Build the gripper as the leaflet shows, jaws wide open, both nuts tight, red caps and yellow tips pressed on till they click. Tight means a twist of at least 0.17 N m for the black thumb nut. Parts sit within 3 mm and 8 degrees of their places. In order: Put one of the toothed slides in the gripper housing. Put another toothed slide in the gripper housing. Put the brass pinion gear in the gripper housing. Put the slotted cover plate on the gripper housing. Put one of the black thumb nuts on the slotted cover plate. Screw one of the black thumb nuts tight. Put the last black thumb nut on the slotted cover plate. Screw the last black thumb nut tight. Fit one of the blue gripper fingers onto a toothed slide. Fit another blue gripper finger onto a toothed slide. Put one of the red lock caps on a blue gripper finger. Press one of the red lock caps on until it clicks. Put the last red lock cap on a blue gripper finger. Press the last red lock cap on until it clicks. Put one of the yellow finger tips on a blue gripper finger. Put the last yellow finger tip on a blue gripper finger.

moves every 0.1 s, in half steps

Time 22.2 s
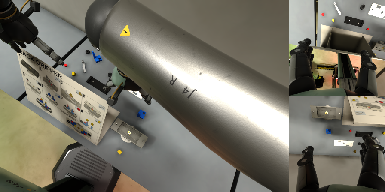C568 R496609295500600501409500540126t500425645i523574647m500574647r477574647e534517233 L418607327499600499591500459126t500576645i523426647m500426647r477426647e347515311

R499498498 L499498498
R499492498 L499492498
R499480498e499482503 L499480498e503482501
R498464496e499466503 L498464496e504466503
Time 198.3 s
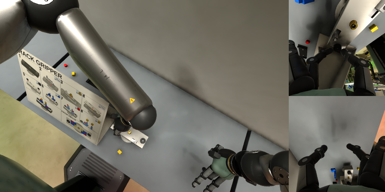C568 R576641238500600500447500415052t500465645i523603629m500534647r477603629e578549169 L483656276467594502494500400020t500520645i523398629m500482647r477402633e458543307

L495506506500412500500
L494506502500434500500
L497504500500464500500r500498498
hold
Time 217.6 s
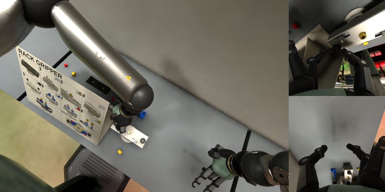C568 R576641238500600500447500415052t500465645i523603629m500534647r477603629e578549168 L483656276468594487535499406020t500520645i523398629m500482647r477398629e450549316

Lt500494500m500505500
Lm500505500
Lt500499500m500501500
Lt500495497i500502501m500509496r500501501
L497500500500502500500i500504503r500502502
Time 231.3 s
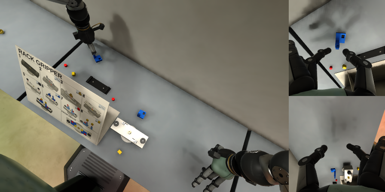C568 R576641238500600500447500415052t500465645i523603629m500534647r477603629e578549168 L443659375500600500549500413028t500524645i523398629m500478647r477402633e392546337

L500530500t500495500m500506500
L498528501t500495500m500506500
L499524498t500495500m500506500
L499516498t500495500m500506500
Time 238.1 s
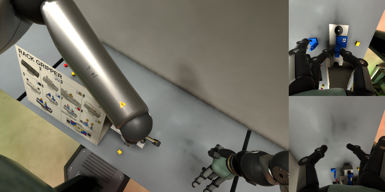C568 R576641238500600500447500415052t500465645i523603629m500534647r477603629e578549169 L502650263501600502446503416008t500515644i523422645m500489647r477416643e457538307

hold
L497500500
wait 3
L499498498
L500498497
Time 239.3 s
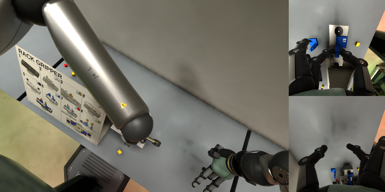C568 R576641238500600500447500415052t500465645i523603629m500534647r477603629e578549169 L502651263501600502446503416008t500515644i523422645m500489647r477416643e457539306

Lt500501500m500501500r500499500
L499498498m500499500
Lr500502501
Lt500501500
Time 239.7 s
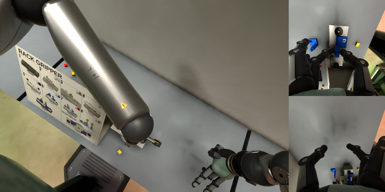C568 R576641238500600500447500415052t500465645i523603629m500534647r477603629e578549169 L503650263501600502446503416012t500517645i523422645m500487647r477416643e457538306

Li500498499m500499500r500501501
Lt500504500i500495498m500496499r500498499
Lt500504500m500495499r500497498
Lt500502500i500492496r500493496
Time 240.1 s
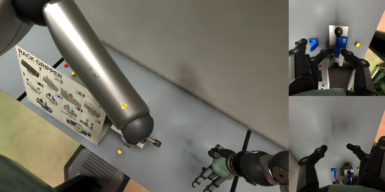C568 R576641238500600500447500415052t500465645i523603629m500534647r477603629e578549169 L503651263502600502446503416019t500520645i523418643m500483646r477415642e457538306

Rt500502500m500498500 L496494498i500487492m500498500r500490493
Rt500505500m500495500 L496470498t500499500i500487491r500490493
Rt500505500m500495500 L497442502i500487491r500491493
Rt500505500m500495500 L495416514500496500500i500491493r500491493
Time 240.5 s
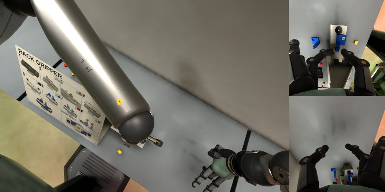C568 R576641238500600500447500415044t500468645i523603629m500530647r477603629e578549169 L503642263502600502446503416019t500520645i523402633m500482646r477403634e456534307

Rt500502499m500497499 L494404529500488500500i500494495
Rt500509498i500498502m500487497r500498502 L490430564497476500500i500497497r500496496
Rt500503500i500499500m500498500r500499500 L486468599497464500500r500498498
Rt500507499i500499501m500490498r500499501 L484500616497458500500
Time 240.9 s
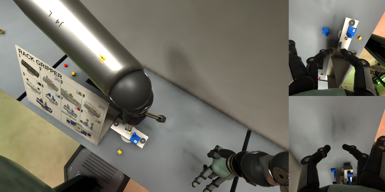C568 R576641238500600500447500415031t500474644i523600631m500523646r477600631e578549169 L501630280502600502465502407019t500519645i523398630m500482646r477398630e444526314

R495498504500502500500t500499501i500502498m500504502r500502498 L484516621496456501500i500499499
R481502521500512500500m500504501 L476524617497454502500
R465506543500526500500 L467524614498452501500
R448510568500540500500 L452524607498452501500
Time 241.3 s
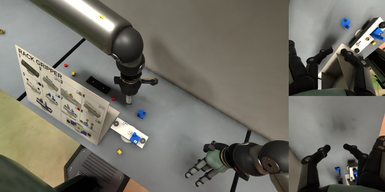C568 R572642243500600500439500421034t500473645i523601631m500525646r477601631e579548175 L496635302501600499495499400019t500519645i523398629m500482646r477398629e431531324

R435512587500550500500 L437522601497452500500
R424512596500556500500e502484625 L421524592497452500500
R420512594500558500500e494490624 L410524581498452501500
R416512589502560499500e487500621 L401522568500452503500e410514526
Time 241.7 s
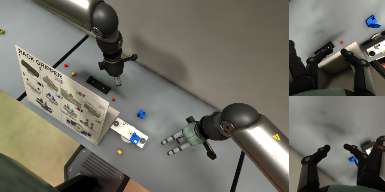C568 R555646265500600499410500456035t500473645i523601631m500526646r477601631e579544200 L478641324501600497536497407019t500519645i523398629m500482646r477398629e413536333

R412514579502560499500e480508614 L395522557498454501500e408512520
R406514571500558500500e472512610 L393522551498456501500e405516515
R400514566500558500500e466518606 L391522550497458502500
R393514556502558499500e459522602 L392520552498458504500
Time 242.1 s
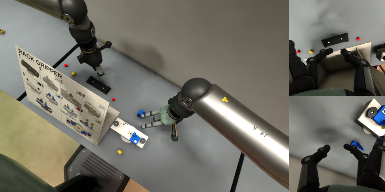C568 R534649281500600499400500499035t500473645i523601631m500526646r477601631e573547224 L455646336500600495564496424019t500519645i523398629m500482646r477398629e391539336

R391516550503558500500e454524593 L392522552498456504500
R393518544501556502500e449526587 L392522552498456504500
R401522538500552500500 L393520551498456504500
R432528522500534500500 L393520551500456503500
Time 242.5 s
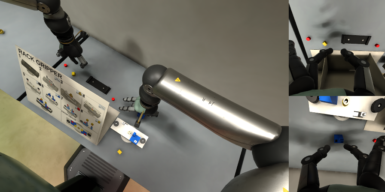C568 R511654290501600499407501537035t500473645i523601631m500526646r477601631e562553244 L431651348500600493586497449019t500519645i523398629m500482646r477398629e370544333

R468530511501516502500 L395520550500458503500e433514482
R491520502 L398520547498458504500e440522482
R502506496503502500500 L409516545499462506500e448530483
R502500496 L426516532499470506500
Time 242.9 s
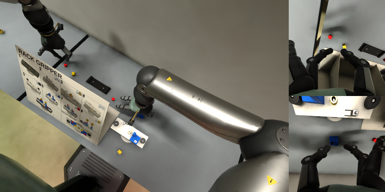C568 R509658291500600500409500541035t500473645i523601631m500526646r477601631e559556247 L409655358499600492597499477019t500519645i523398629m500482646r477398629e355549329

R500498497500500500500 L449510522500480503500
L477502509501490502500
L493498500
hold
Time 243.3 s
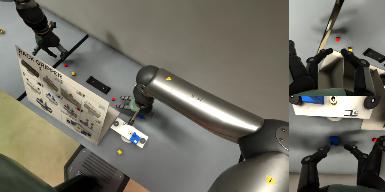C568 R509658291500600500409500541035t500473645i523601631m500526646r477601631e559556247 L405656360499600491599500484019t500519645i523398629m500482646r477398629e352551327

hold
hold
hold
R500500497 L503498498
R502500496 L506498495
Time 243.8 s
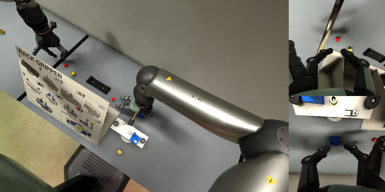C568 R509658291500600500409500541035t500473645i523601631m500526646r477601631e559556247 L405656360499600492599500484019t500519645i523398629m500482646r477398629e352551327

hold
hold
hold
hold
R502508499500502500500t500503500i500502498m500497500r500502498
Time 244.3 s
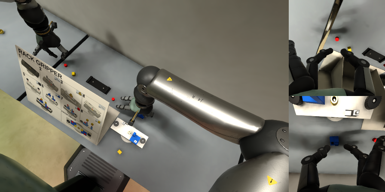C568 R509658291500600500409500541035t500473645i523601631m500526646r477601631e559556247 L405656360499600492599500484019t500519645i523398629m500482646r477398629e353551327

R503518498t500505500m500495500
R503526498500504500500t500505500
R503528500t500505500m500495500
R502526499503502500500t500505500m500495500
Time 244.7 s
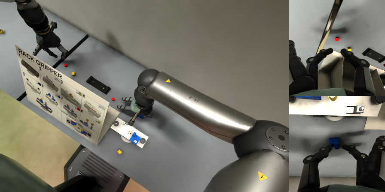C568 R510664291500600500410500544024t500478645i523600631m500520646r477600631e559559247 L405656360499600492599500484019t500519645i523398629m500482646r477398629e353551327

R500522497t500505500m500495500
R500514497t500505500m500495500
R500508497500500500500t500505500m500495500
Rt500505500m500495500
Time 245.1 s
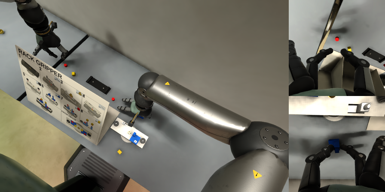C568 R510667291500600500410500544013t500484645i523600631m500515647r477600631e559562247 L405656360499600492599500484019t500519645i523398629m500482646r477398629e353551327

Rt500505500m500495500
Rt500501499m500498499
Rt500506497i500501499m500490496r500501499
Rt500511495i500498502m500482492r500498502
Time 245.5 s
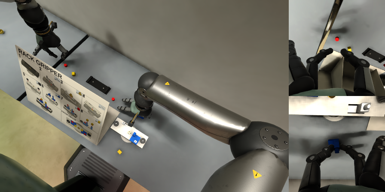C568 R510667291500600500410500544010t500486645i523600632m500513646r477600632e559562247 L405656360499600492599500484019t500519645i523398629m500482646r477398629e353551327

Rt500514493i500495504m500478489r500495504
Rt500514494i500493505r500493505
Rt500514494i500493505r500493505
R500494497i500493505r500493505
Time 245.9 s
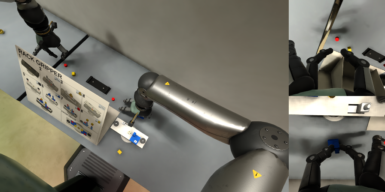C568 R510667291500600500410500544008t500486644i523593637m500512646r477593637e559562247 L405656360499600492599500484019t500519645i523398629m500482646r477398629e353551327

R500472497i500493504r500493504
R504446495500494500500i500494504r500494504
R513430481500466500500
R516428464500436500500i500495502r500495502
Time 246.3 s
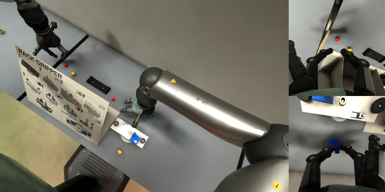C568 R511657290500600500406500534008t500486644i523586642m500512646r477586642e561555245 L405656360499600492599500484019t500519645i523398629m500482646r477398629e353551327

R495438456500416500500i500498501r500498501e513446481
R469450451500406500500i500498501r500498501e496452498
R447456452500402500500i500497502r500497501e478442514 L499498498
R438458453500402500500e467436522
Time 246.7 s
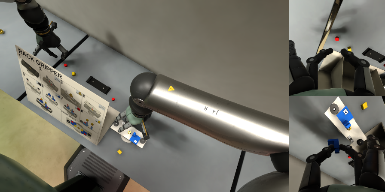C568 R505646280500600501406500466008t500486644i523583643m500512646r477582643e561543243 L405656360499600492599500484019t500519645i523398629m500482646r477398629e352551327

R438460453499404498500i500498501e468446524
R444470457498414501500i500500499r500497501e469466522
R462494468498440501500e480490520
R481514481498468501500i500499500
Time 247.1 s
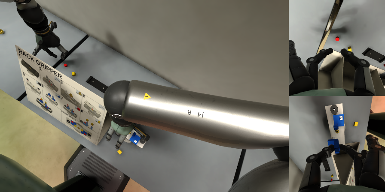C568 R493641271500600500445500417008t500486644i523580644m500512646r477578645e555535248 L405656360499600492599500484019t500519645i523398629m500482646r477398629e352551327

R494514492498488501500i500497501
R498504497
hold
hold
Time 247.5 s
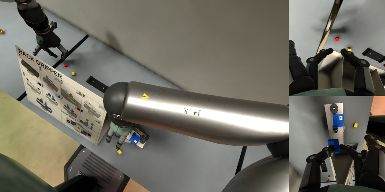C568 R493642271500600499447500415008t500486644i523578645m500512646r477578645e554537249 L405656360499600492599500484019t500519645i523398629m500482646r477398629e353551327

R499516498498500501500
R497532500497500502500
R498530501497500502500
R500516500
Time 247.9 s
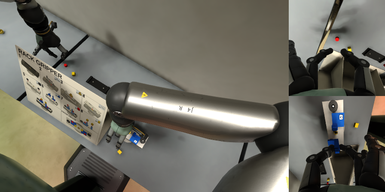C568 R492647271499600497447497415008t500486644i523578645m500512646r477578645e554541251 L405656360499600492599500484019t500519645i523398629m500482646r477398629e353551327

R500506497
hold
hold
hold
hold
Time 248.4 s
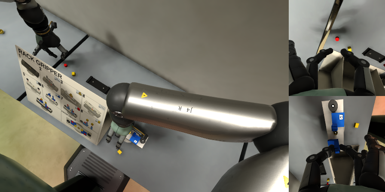C568 R492648271499600497447497415008t500486644i523578645m500512646r477578645e554541251 L405656360499600492599500484019t500519645i523398629m500482646r477398629e352551327

R500500497497500500500
R500502497496502498500
R500504497496502498500
R502506496497502500500
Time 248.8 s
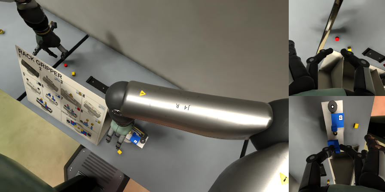C568 R492648271500600495447496416008t500487644i523578645m500512646r477578645e553541252 L405656360499600492599500484019t500519645i523398629m500482646r477398629e353551327

R500498497500500500500
hold
hold
hold
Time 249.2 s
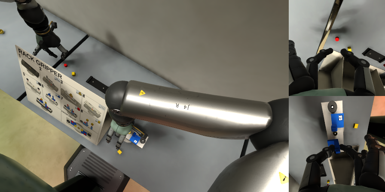C568 R492648271500600495447496416008t500487644i523578645m500513646r477578645e553541252 L405656360499600492599500484019t500519645i523398629m500482646r477398629e353551327

hold
hold
hold
R504498499497500502500
R506494501495500506500
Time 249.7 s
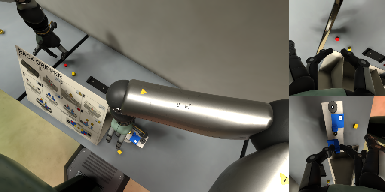C568 R493648271499600493447494416008t500487644i523578645m500513646r477578645e553542252 L405656360499600492599500484019t500519645i523398629m500482646r477398629e352551327

Rt500512495m500477489
R502498499498500501500
R500502497
R500504497
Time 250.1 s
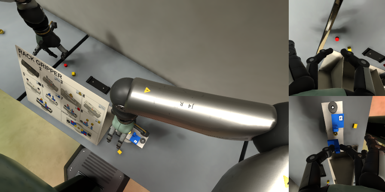C568 R493648272497600492447492416008t500487644i523578645m500513646r477578645e554542251 L405656360499600492599500484019t500519645i523398629m500482646r477398629e352551327

R500506497
R500506497
R500506497
R500508497
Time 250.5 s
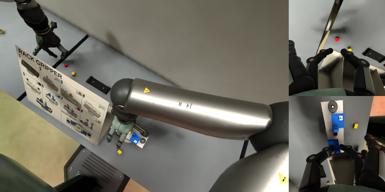C568 R493650272497600492447492416008t500487644i523578645m500513646r477578645e554543251 L405656360499600492599500484019t500519645i523398629m500482646r477398629e352551327

R500510497
R500510497
hold
R500498497
hold
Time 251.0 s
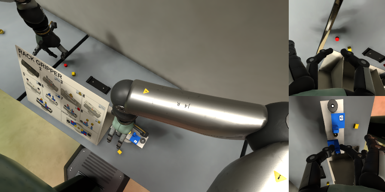C568 R493651272497600492447492416008t500487644i523578645m500513646r477578645e554544251 L405656360499600492599500484019t500519645i523398629m500482646r477398629e353551327

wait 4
Rm500478489
Rt500506498m500489496
R500498497t500499500m500499500
Rm500501500
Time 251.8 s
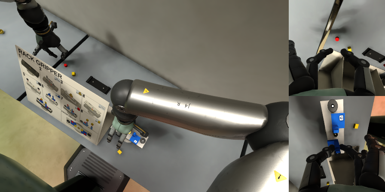C568 R493651272497600492447492416011t500486644i523578645m500514647r477578645e554544251 L405656360499600492599500484019t500519645i523398629m500482646r477398629e352551327

Rt500499500
Rm500500499
Rt500498500i500502499m500501500r500502499
R500494497m500501500
R500474497t500495500i500503499m500504500r500503499
R502448499t500492500i500513493m500507500r500511494
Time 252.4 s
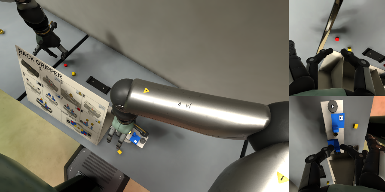C568 R493649272497600492447492416016t500483644i523579644m500516647r477580644e554543251 L405656360499600492599500484019t500519645i523398629m500482646r477398629e352551327

R505420506501494502500i500517490r500514492
R511410519501482502500i500516490r500514492
R524446549504458502500i500511492m500502500r500511492
R532494581505434504500i500507494r500509493e484484512
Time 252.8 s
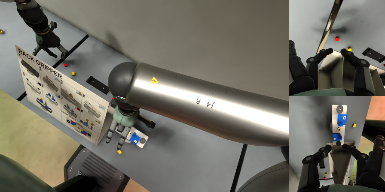C568 R495633277497600493461493408028t500476644i523598633m500522647r477597634e555532247 L405656360499600492599500484019t500519645i523398629m500482646r477398629e352551327

R523532595505420504500e463500537
R500552594507416502500i500503497r500505495
R469560582507414502500
R443558571508416501500
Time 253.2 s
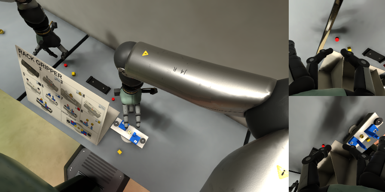C568 R495643298499600495522495403029t500476644i523602629m500523647r477598633e544535257 L405656360499600492599500484019t500519645i523398629m500482646r477398629e352551327

R426556562508420501500
R420558554508424501500r500506494
R429564545506436501500
R443570534506452501500
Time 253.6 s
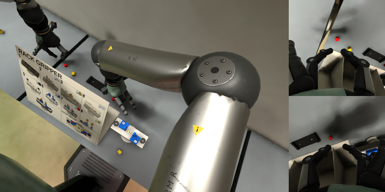C568 R480656311500600498570499428029t500476644i523602629m500523647r477599633e525542269 L405656360499600492599500484019t500519645i523398629m500482646r477398629e352551327

R466564518504472502500r500504496
R487548502503490500500
R499524496
hold
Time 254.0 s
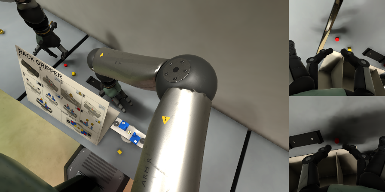C568 R475666313500600500578500438029t500476644i523602629m500523647r477599633e519549272 L405656360499600492599500484019t500519645i523398629m500482646r477398629e353551327

hold
Rr500504496
R499500498
R500514497
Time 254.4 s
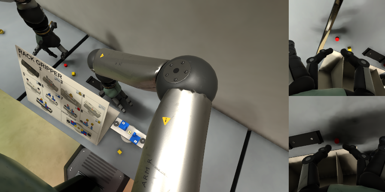C568 R475667313500600500578500438029t500476644i523602629m500523647r477598633e519549272 L405656360499600492599500484019t500519645i523398629m500482646r477398629e352551327

R500530497e500538503
R500536497r500504496e501544504
R502532496
R502522496
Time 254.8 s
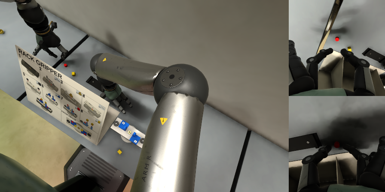C568 R475674313500600500578500438029t500476644i523602629m500523647r477598633e519556273 L405656360499600492599500484019t500519645i523398629m500482646r477398629e353551327

R499514498e497524502
Rr500506494
hold
R502500496r500504496
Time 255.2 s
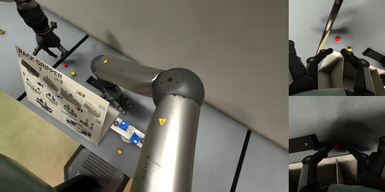C568 R475676313500600500578500438029t500476644i523602629m500523646r477599632e519559273 L405656360499600492599500484019t500519645i523398629m500482646r477398629e352551327

Rr500504496
hold
Rt500499501r500504496
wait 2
Rt500502500m500497500
R500498497t500505500m500495500
hold
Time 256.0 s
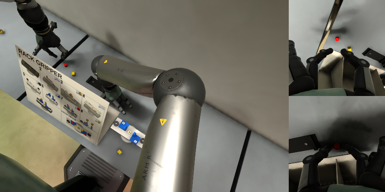C568 R475676313500600500578500437024t500478645i523602629m500519647r477598633e520559273 L405656360499600492599500484019t500519645i523398629m500482646r477398629e353551327

Rt500505500m500495500
Rt500505500m500495500
Rt500505500m500495500
Rt500505500m500495500
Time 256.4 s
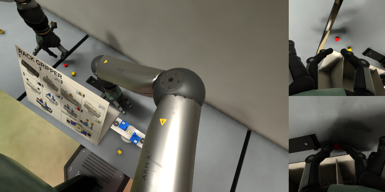C568 R475676313500600500578500437014t500483645i523602629m500515647r477598633e520559273 L405656360499600492599500484019t500519645i523398629m500482646r477398629e353551327

Rt500505500m500495500
Rt500509496i500499501m500486494r500503497
Rt500517491i500497503m500473485r500501500
Rt500524486i500495504m500463476r500497502
Ri500494505m500465477r500495504
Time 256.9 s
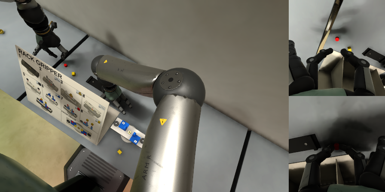C568 R475676313500600500578500437009t500485644i523600631m500512646r477597634e519559273 L405656360499600492599500484019t500519645i523398629m500482646r477398629e353551327

R500494497t500524488i500494505m500464478r500494505
R502470496i500494505m500464477r500493505
R503440498i500493505r500495503
R511410495500506500500i500493504r500497502
